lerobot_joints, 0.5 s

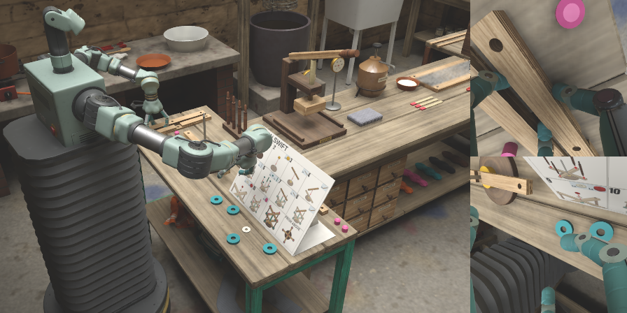R joints 71 76 -83 91 -84 82 -77, 441 -390 937, 5 56 -83, -50 -70 -51, 102, tips 0 -85 146, 20 12 147, -60 34 147. L joints 69 48 -97 90 -128 80 108, 491 302 778, 0 0 -100, 10 99 0, 56, tips 0 13 145, 39 -29 147, -39 -28 147. Torso joints 402. Base. Camera -444 -1514 1959, 51 65 -56, 78 -62 -1
{"right_j1.pos": 70.9, "right_j2.pos": 75.7, "right_j3.pos": -82.6, "right_j4.pos": 90.5, "right_j5.pos": -84.3, "right_j6.pos": 82.3, "right_j7.pos": -77.4, "right_grip.pos": 72, "right_thumb_x.pos": 0.0, "right_thumb_y.pos": -85.2, "right_thumb_z.pos": 145.8, "right_index_x.pos": 19.9, "right_index_y.pos": 11.6, "right_index_z.pos": 146.6, "right_middle_x.pos": -59.9, "right_middle_y.pos": 34.1, "right_middle_z.pos": 147.0, "left_j1.pos": 69.3, "left_j2.pos": 47.8, "left_j3.pos": -97.2, "left_j4.pos": 90.2, "left_j5.pos": -128.1, "left_j6.pos": 80.0, "left_j7.pos": 107.9, "left_grip.pos": 40, "left_thumb_x.pos": 0.0, "left_thumb_y.pos": 12.6, "left_thumb_z.pos": 144.7, "left_index_x.pos": 38.6, "left_index_y.pos": -28.7, "left_index_z.pos": 146.6, "left_middle_x.pos": -38.6, "left_middle_y.pos": -28.4, "left_middle_z.pos": 146.7, "t1.pos": 401.8, "forward.pos": 0.0, "left.pos": 0.0, "turn_left.pos": 0.0}

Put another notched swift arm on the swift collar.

{"right_j1.pos": 70.9, "right_j2.pos": 75.7, "right_j3.pos": -82.6, "right_j4.pos": 90.6, "right_j5.pos": -84.3, "right_j6.pos": 82.3, "right_j7.pos": -77.4, "right_grip.pos": 72, "right_thumb_x.pos": 0.0, "right_thumb_y.pos": -84.9, "right_thumb_z.pos": 146.1, "right_index_x.pos": 19.9, "right_index_y.pos": 12.0, "right_index_z.pos": 146.8, "right_middle_x.pos": -59.9, "right_middle_y.pos": 34.2, "right_middle_z.pos": 146.9, "left_j1.pos": 74.1, "left_j2.pos": 49.4, "left_j3.pos": -97.0, "left_j4.pos": 95.5, "left_j5.pos": -127.8, "left_j6.pos": 85.5, "left_j7.pos": 108.1, "left_grip.pos": 29, "left_thumb_x.pos": 0.0, "left_thumb_y.pos": 2.4, "left_thumb_z.pos": 139.1, "left_index_x.pos": 38.4, "left_index_y.pos": -22.4, "left_index_z.pos": 146.5, "left_middle_x.pos": -38.2, "left_middle_y.pos": -22.0, "left_middle_z.pos": 146.7, "t1.pos": 401.9, "forward.pos": 0.0, "left.pos": 0.0, "turn_left.pos": 0.0}
